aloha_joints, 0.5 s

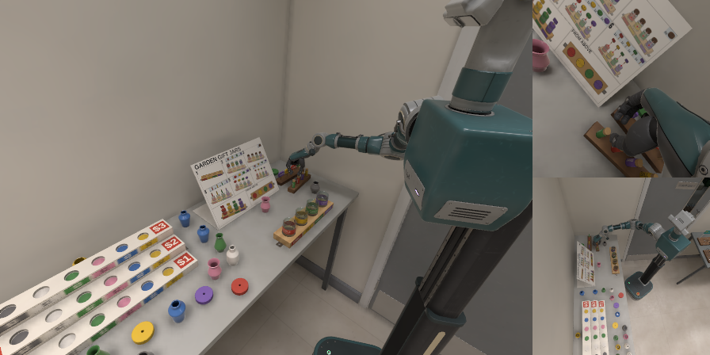R joints -18 52 21 75 69 -45 -21, 402 -592 114, 1 1 -100, 98 -18 0, 22, tips 15 28 125, 23 65 125, 6 65 125, -10 40 66, -21 39 60. Torso joints 912. Base. Camera 349 553 780, 15 -84 -53, -98 -19 3
[-0.312, 0.912, 0.372, 1.315, 1.197, -0.789, -0.362, 0.23, 0.015, 0.028, 0.125, 0.023, 0.065, 0.125, 0.006, 0.065, 0.125, -0.010, 0.040, 0.066, -0.021, 0.039, 0.060, 0.912, 0.000, 0.000, 0.000]

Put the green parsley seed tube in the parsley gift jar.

[-0.293, 0.899, 0.353, 1.287, 1.196, -0.771, -0.385, 0.22, 0.015, 0.029, 0.125, 0.024, 0.065, 0.125, 0.006, 0.065, 0.124, -0.010, 0.040, 0.067, -0.021, 0.039, 0.059, 0.912, 0.000, 0.000, 0.000]
